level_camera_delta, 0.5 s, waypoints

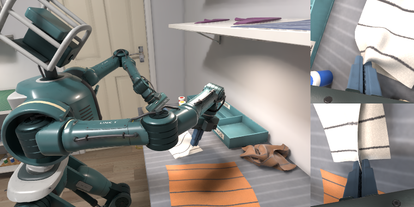R 120 449 654, -32 95 -2, 88 31 36, 2. L 42 443 861, 62 77 -12, -76 56 -32, 2. Base. Camera 498, -3 39 92, 100 7 0

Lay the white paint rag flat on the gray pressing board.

R506511503498497504498 L506510501500497499498
